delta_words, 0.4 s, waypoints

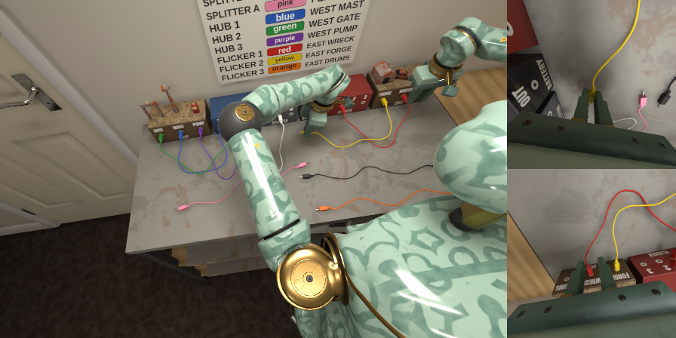R 450 588 572, -1 99 14, -99 0 -12, 24. L 117 653 521, -20 98 2, -14 -1 -99, 11. Base. Camera 692, -8 86 51, 100 9 0

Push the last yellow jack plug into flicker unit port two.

R right 0 L right 33 up 41 away 8 cw 9 close 11 B500500500
